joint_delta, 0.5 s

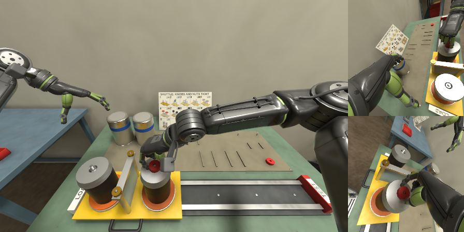R joints 112 23 -102 119 87 -44 31, 351 70 250, 0 2 -100, 33 94 2, 13, tips -1 27 125, 31 66 125, 7 45 70, -10 42 62, -21 41 55. L joints 85 59 -48 76 108 -99 -20, 480 333 370, -19 -15 -97, -64 77 1, 96, tips 15 24 116, 21 -118 116, 4 -119 118, -13 -119 114, -28 -116 94. Torso joints 401. Base. Head 0 34. Camera 112 2 622, 82 0 -57, 0 -100 0

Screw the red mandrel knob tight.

R500500500501499499502494t520511496i486489496m500500499r500500499l500500500 L500500500501500500501500t500499500m500499499r500500500l500500500 B500500500 E501500
